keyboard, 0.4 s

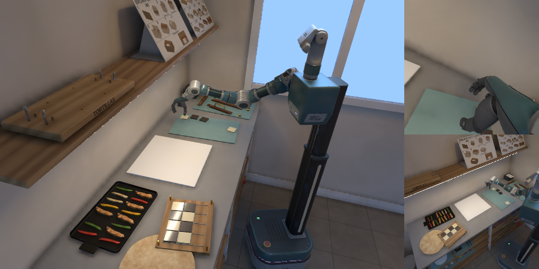R -118 900 1689, 0 100 -1, -86 0 51, 62, tips 15 8 124, 23 85 125, 7 85 125, -10 40 66, -21 39 60. Base. Camera 1009, 2 53 84, 100 -3 0

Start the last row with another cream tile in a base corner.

> d12 f36 w58 q9
